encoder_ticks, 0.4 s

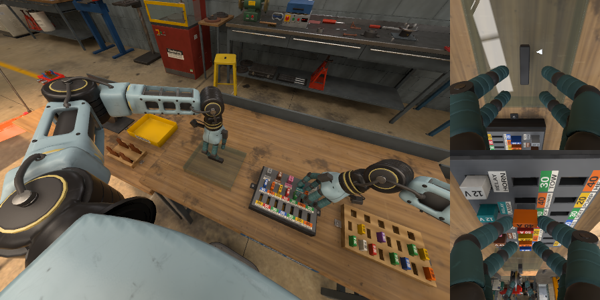R joints 93 54 -110 112 -76 52 46, 424 -108 91, -3 45 -89, -100 -6 0, 26, tips 18 -21 131, 19 21 131, -19 18 130, -19 -18 130. L joints 91 63 -100 116 -94 81 57, 424 241 113, 0 0 -100, 100 6 0, 38, tips 19 27 131, 19 -27 131, -19 -27 131, -19 27 131. Torso joints 774. Base. Camera 120 36 587, 54 29 -79, 47 -88 0
3105,2659,793,3322,1182,2635,2570,26,18,-21,131,19,21,131,-19,18,130,-19,-18,130,3085,2763,909,3373,980,2974,2701,38,19,27,131,19,-27,131,-19,-27,131,-19,27,131,774,0,0,2048

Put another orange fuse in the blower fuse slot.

3079,2647,784,3303,1169,2613,2560,10,18,-17,130,19,13,129,-19,15,129,-19,-14,129,3085,2763,909,3373,980,2974,2701,38,19,27,130,19,-27,131,-19,-27,131,-19,27,131,774,0,0,2048
